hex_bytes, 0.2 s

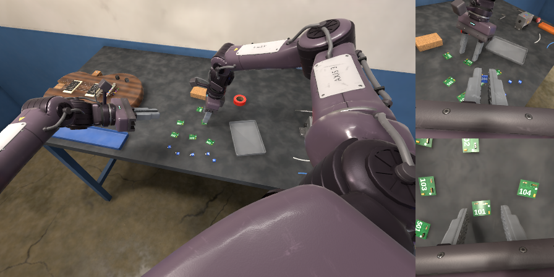R -7 601 585, -28 96 1, 4 0 100, 46. L -171 455 450, 82 39 41, 48 -9 -87, 9. Camera 1489, 0 79 61, 100 0 0

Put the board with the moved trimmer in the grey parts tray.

8778DA7697F87848DB9528648307397C98366FCFFF
